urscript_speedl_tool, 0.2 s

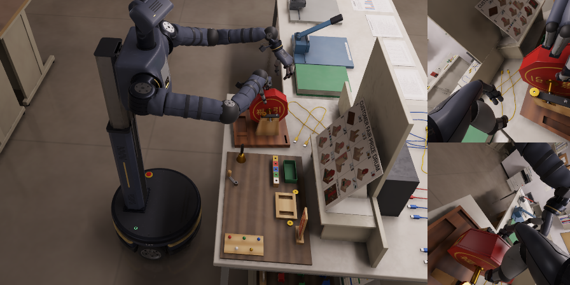R 270 1311 1569, 33 94 1, -3 0 100, 76, tips 15 1 125, 24 92 125, 6 92 125, -10 40 66, -21 39 59. L 376 1307 1726, 0 100 0, -79 0 61, 31, tips 15 -24 124, 24 -70 125, 6 -70 125, -10 -41 65, -22 -39 59. Base. Camera 1535, 1 73 69, 100 -2 0

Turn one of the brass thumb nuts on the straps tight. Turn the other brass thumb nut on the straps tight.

speedl(in_tool([0.000, 0.000, 0.000, 0.00, 0.00, 0.00]), a=5) # right
rq_move(72) # right
set_thumb([0.000, 0.008, 0.000]) # right
set_index([0.000, -0.012, 0.000]) # right
set_middle([0.000, -0.012, 0.000]) # right
set_ring([0.000, 0.000, 0.000]) # right
set_little([0.000, 0.000, 0.000]) # right
speedl(in_tool([0.000, 0.000, 0.000, 0.00, 0.00, 0.00]), a=5) # left
rq_move(172) # left
set_thumb([0.000, 0.000, 0.000]) # left
set_index([0.000, 0.000, 0.000]) # left
set_middle([0.000, 0.000, 0.000]) # left
set_ring([0.000, 0.000, 0.000]) # left
set_little([0.000, 0.000, 0.000]) # left
set_base([0.000, 0.000, 0.00])
